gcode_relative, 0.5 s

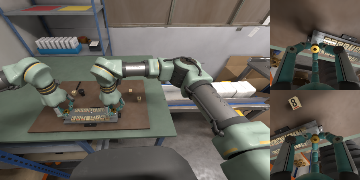R 424 86 973, 0 1 -100, -79 -61 0, 23, tips 0 -20 146, 17 10 146, -17 10 146. L 429 322 975, 0 0 -100, 71 -70 0, 24, tips 0 20 147, 18 -10 146, -17 -9 146. Base. Head -3 45. Camera 108 -2 1426, 70 -4 -71, -6 -100 0

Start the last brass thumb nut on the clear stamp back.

T1 G91 G1 X0.2 Y-0.2 Z0.1 A0.1 B0.0 C-62.8 S8.7
T2 G91 G1 X0.0 Y0.0 Z0.0 A-0.2 B0.2 C-53.4 S9.0
